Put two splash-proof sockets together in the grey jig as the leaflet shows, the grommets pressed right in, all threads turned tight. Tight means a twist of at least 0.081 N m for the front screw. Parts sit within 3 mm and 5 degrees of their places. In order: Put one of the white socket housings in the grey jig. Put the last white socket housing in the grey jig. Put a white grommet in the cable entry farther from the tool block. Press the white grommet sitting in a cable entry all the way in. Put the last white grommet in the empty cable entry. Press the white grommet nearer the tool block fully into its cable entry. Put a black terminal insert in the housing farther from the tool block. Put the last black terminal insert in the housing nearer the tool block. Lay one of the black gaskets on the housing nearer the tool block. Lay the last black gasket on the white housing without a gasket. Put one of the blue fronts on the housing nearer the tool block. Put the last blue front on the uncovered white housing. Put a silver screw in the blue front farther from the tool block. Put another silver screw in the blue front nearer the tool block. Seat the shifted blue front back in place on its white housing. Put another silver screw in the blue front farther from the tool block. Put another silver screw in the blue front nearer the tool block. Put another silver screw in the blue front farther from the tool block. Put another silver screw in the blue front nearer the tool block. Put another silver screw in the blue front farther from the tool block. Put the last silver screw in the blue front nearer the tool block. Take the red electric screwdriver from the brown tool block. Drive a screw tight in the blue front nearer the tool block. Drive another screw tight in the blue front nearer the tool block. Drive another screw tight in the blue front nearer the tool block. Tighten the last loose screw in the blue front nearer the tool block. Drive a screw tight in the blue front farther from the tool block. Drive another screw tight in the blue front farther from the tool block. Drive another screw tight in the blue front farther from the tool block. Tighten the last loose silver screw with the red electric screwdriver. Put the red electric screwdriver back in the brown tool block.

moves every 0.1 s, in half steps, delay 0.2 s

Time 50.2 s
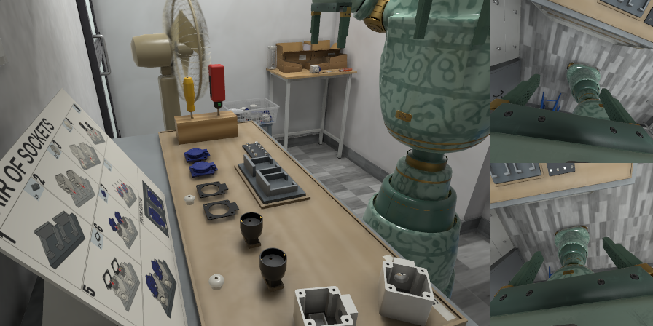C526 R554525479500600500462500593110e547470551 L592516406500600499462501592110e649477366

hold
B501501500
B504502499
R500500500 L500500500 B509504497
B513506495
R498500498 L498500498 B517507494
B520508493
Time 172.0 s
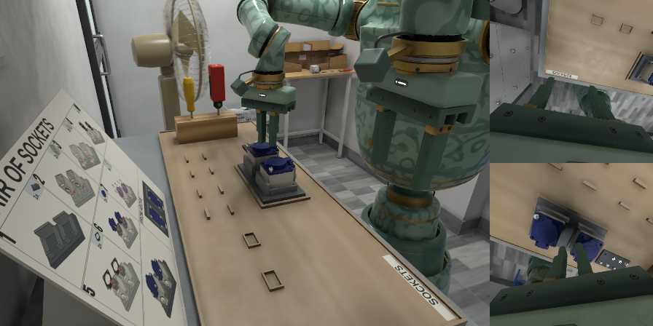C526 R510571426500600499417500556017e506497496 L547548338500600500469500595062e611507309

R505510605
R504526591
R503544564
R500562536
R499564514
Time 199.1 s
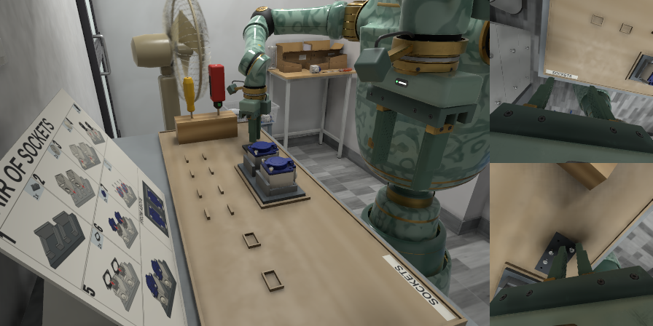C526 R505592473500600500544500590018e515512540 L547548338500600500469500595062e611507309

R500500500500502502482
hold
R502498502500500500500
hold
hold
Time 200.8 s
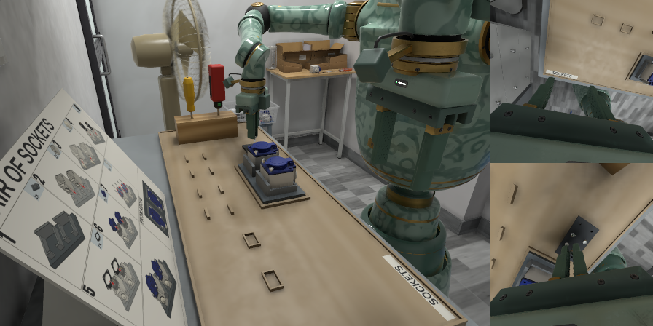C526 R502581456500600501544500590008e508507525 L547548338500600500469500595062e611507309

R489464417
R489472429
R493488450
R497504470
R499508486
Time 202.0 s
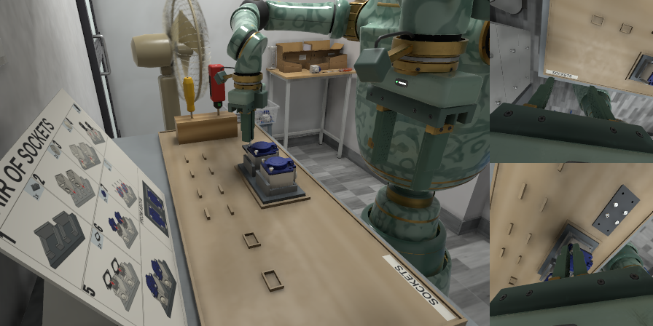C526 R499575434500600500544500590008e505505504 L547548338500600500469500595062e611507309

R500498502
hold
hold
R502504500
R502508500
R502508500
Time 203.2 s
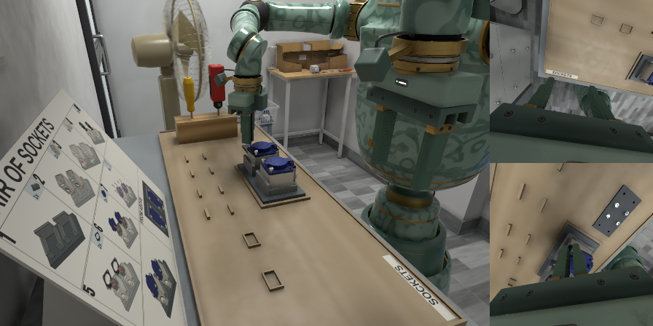C526 R499576434500600500544500590008e505506504 L547548338500600500469500595062e611507309

R502506500
hold
hold
R502502500
R502498500
hold
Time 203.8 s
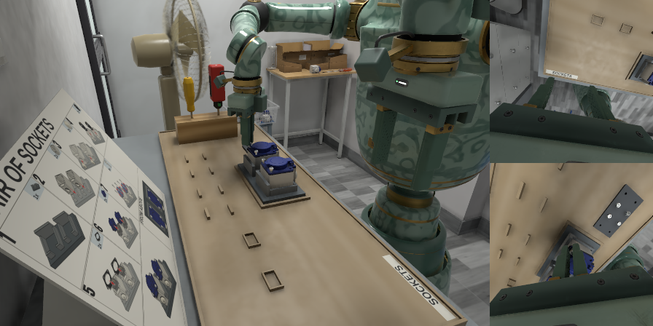C526 R499577434500600500544500590008e505506504 L547548338500600500469500595062e611507309

hold
R502500502
R502502502
R500504500
R500506500
hold
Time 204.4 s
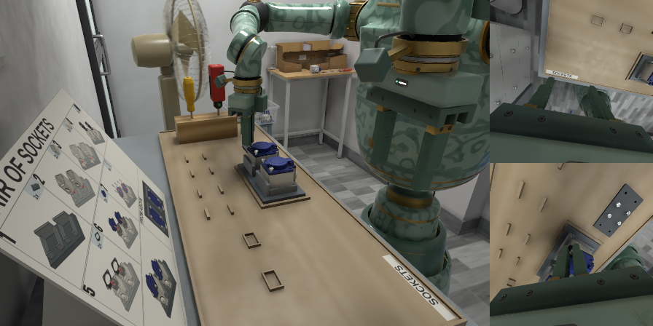C526 R499577434500600500544500590008e505506504 L547548338500600500469500595062e611507309

hold
R500502500
R500498500
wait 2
R502500500
R502502500
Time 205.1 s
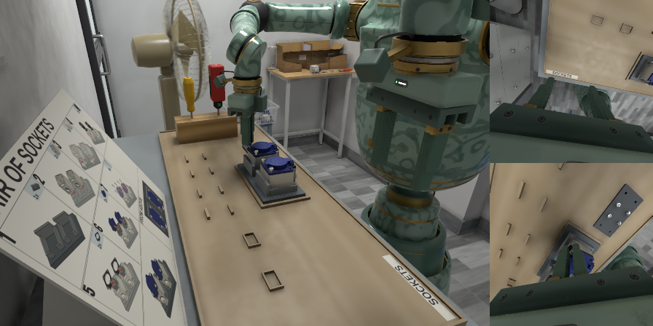C526 R499577434500600500544500590008e505506504 L547548338500600500469500595062e611507309

R500504500
R500506500
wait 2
R500502500
R500498502
R502498502
hold
R502500502
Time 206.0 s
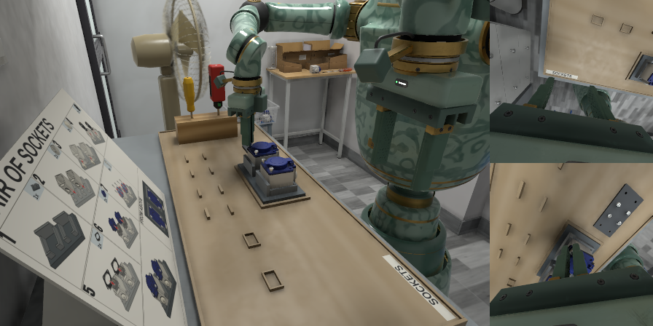C526 R499577434500600500544500590008e505506504 L547548338500600500469500595062e611507309

R502502502
R500504500
R500506500
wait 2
R500502502
R500498500
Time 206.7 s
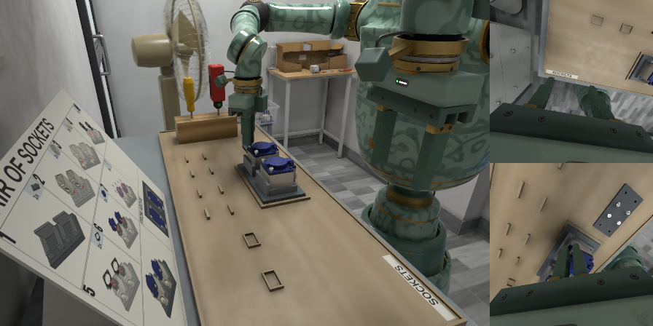C526 R499577434500600500544500590008e505506504 L547548338500600500469500595062e611507309

hold
R498498498
R498500500
R500502500
R500504500
R502506500
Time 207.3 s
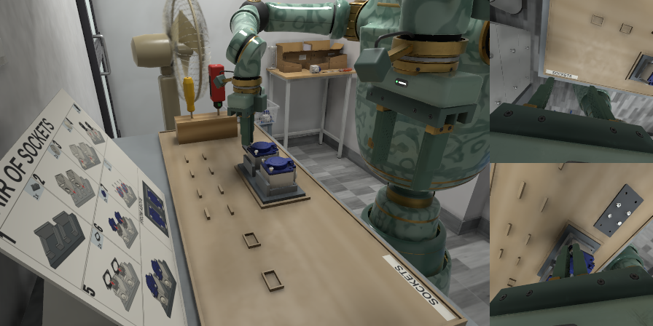C526 R499577434500600500544500590008e505506504 L547548338500600500469500595062e611507309

hold
hold
R502502500
R502498500
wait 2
R502500502
R502502502
R502504500
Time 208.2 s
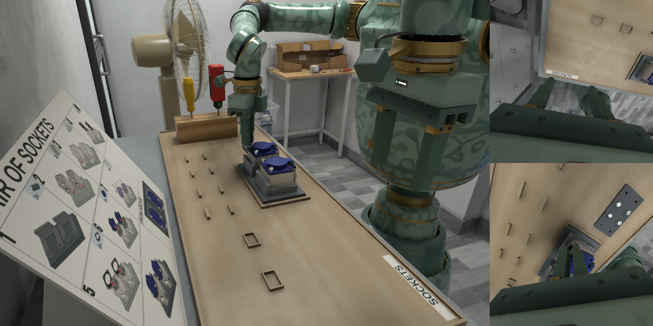C526 R499577434500600500544500590008e505506504 L547548338500600500469500595062e611507309

R502506500
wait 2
R502502500
R502498502
R501496504
R501498506
R501500504
R500504502
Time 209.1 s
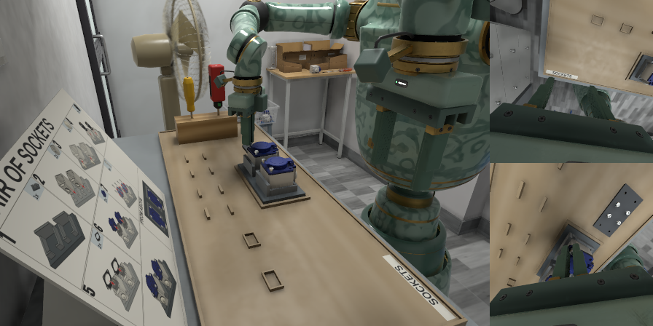C526 R499577434500600500544500590008e505506504 L547548338500600500469500595062e611507309

R500506500
R500506500
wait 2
R500502500
R500498500
R502498498
hold
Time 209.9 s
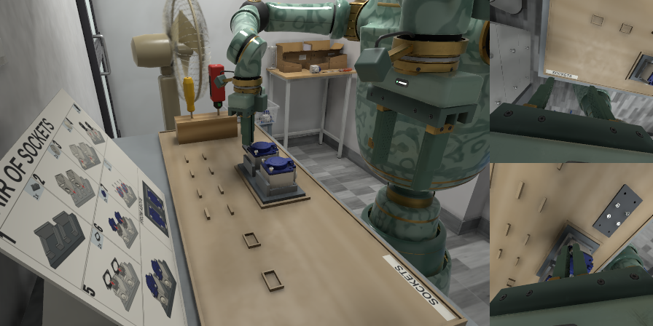C526 R499577434500600500544500590008e505506504 L547548338500600500469500595062e611507309

R502500498
R502502500
R502504500
R502506500
hold
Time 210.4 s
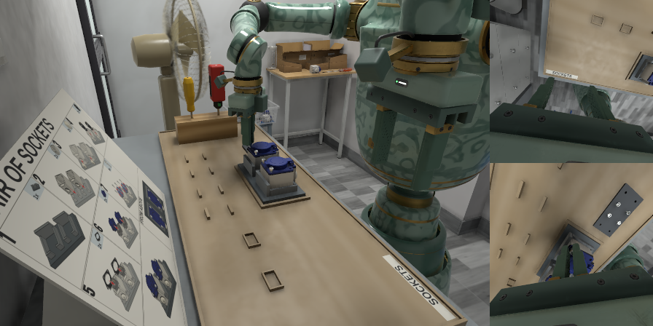C526 R499577434500600500544500590008e505506504 L547548338500600500469500595062e611507309

hold
R502502500
R500498502
R498498502
R497498505
R498500502
R500502502
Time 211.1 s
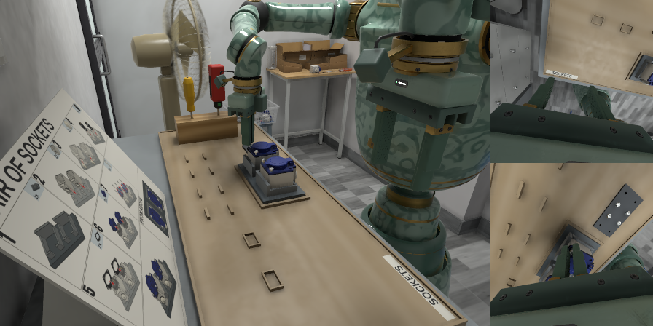C526 R499577434500600500544500590008e505506504 L547548338500600500469500595062e611507309

R500504500
R500506500
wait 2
R500502502
R500498500
R502498498
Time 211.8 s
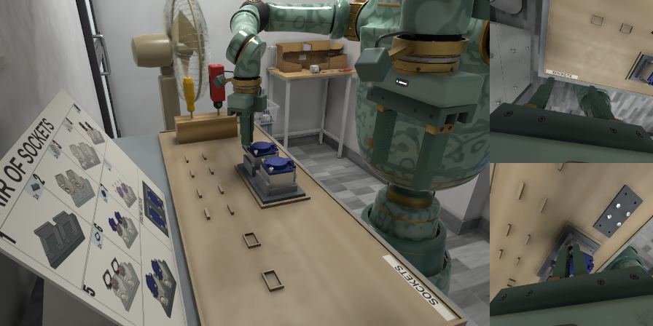C526 R499577434500600500544500590008e505506504 L547548338500600500469500595062e611507309

R501498496
R502500498
R502502500
R502504500
R502506500
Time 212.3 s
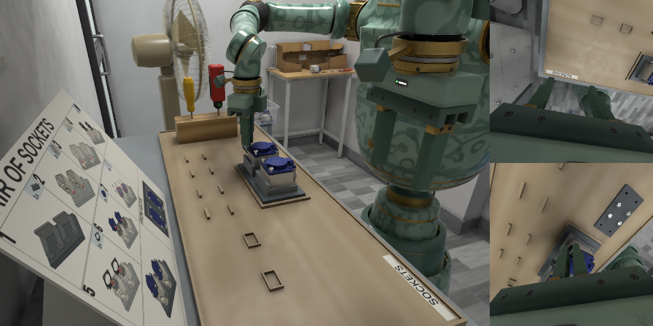C526 R499577433500600500544500590008e505506503 L547548338500600500469500595062e611507309

hold
hold
R502500502
R502498502
hold
R502500500
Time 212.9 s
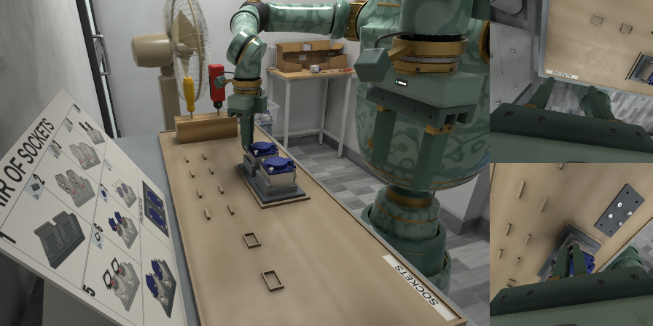C526 R499577434500600500544500590008e505506503 L547548338500600500469500595062e611507309

R502500500
R502502500
hold
R500502502
hold
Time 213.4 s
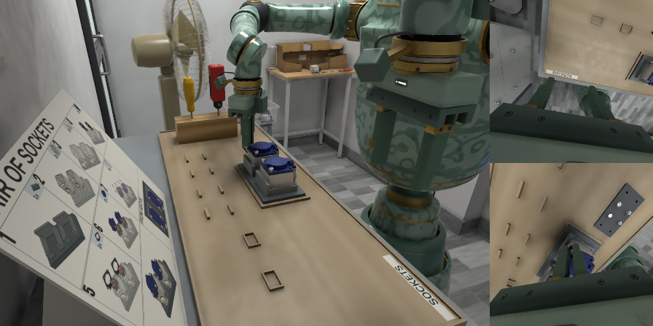C526 R499577434500600500544500590007e505506503 L547548338500600500469500595062e611507309

hold
hold
R500500500500500500510
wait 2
R502500502
R502496502
